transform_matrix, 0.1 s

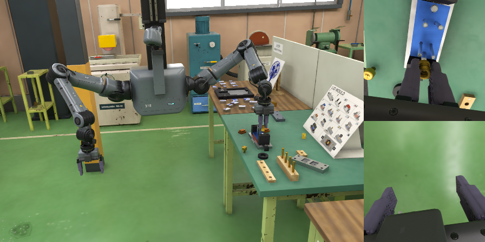R 363 -393 782, 0 0 -100, 0 -100 0, 94. L 334 532 934, 0 0 -100, 8 100 0, 18. Base. Camera 1799 -88 1574, -93 11 -36, 14 99 -4
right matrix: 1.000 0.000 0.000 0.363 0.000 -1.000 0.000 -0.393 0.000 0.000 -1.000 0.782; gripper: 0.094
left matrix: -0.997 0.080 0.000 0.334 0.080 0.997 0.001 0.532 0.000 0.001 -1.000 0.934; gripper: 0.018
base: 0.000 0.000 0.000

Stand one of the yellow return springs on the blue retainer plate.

left matrix: -0.997 0.080 0.000 0.334 0.080 0.997 0.001 0.532 0.000 0.001 -1.000 0.924; gripper: 0.000
